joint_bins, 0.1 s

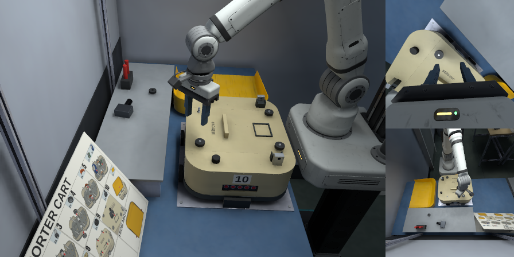R joints -15 19 110 0 51 147, 521 127 224, 0 0 -100, 75 -66 0, 51. Torso joints 577. Base. Camera 554 857 769, -3 -78 -63, -100 -1 6

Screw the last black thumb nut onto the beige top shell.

133 129 125 128 130 93 118 128 128 128 128
